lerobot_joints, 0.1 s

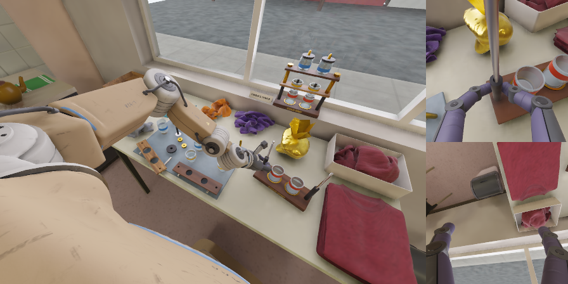R joints -25 133 37 103 -67 16 61, 460 -431 371, 40 -10 -91, 26 97 0, 126, tips 0 -74 146, 0 74 147. L joints 82 23 -125 95 -5 -44 -157, 523 98 80, 70 -31 -64, -41 -91 0, 10, tips 0 13 145, 0 -13 146. Torso joints 437. Base. Head 36 48. Camera 91 45 627, 54 39 -74, 59 -81 0
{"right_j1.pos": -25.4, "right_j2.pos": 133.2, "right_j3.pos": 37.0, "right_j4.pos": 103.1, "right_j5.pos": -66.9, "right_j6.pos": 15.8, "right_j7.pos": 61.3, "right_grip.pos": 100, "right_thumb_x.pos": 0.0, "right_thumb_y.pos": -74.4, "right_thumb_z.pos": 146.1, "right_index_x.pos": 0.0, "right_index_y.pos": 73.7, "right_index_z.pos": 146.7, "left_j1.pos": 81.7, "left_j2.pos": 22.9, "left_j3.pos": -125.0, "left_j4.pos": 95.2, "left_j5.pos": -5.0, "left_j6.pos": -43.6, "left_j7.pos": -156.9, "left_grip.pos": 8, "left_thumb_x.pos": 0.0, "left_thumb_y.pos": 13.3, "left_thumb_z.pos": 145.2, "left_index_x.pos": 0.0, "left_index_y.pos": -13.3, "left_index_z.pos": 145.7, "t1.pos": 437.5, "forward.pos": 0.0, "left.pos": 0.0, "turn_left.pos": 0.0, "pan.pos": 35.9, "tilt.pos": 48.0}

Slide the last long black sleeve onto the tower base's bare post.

{"right_j1.pos": -25.5, "right_j2.pos": 133.2, "right_j3.pos": 37.0, "right_j4.pos": 103.1, "right_j5.pos": -66.9, "right_j6.pos": 15.8, "right_j7.pos": 61.3, "right_grip.pos": 100, "right_thumb_x.pos": 0.0, "right_thumb_y.pos": -74.4, "right_thumb_z.pos": 146.1, "right_index_x.pos": 0.0, "right_index_y.pos": 73.6, "right_index_z.pos": 146.8, "left_j1.pos": 81.7, "left_j2.pos": 22.9, "left_j3.pos": -125.0, "left_j4.pos": 95.1, "left_j5.pos": -4.9, "left_j6.pos": -43.5, "left_j7.pos": -156.9, "left_grip.pos": 9, "left_thumb_x.pos": 0.0, "left_thumb_y.pos": 15.5, "left_thumb_z.pos": 145.2, "left_index_x.pos": 0.0, "left_index_y.pos": -15.5, "left_index_z.pos": 145.8, "t1.pos": 437.4, "forward.pos": -0.1, "left.pos": 0.1, "turn_left.pos": 0.0, "pan.pos": 35.8, "tilt.pos": 48.0}
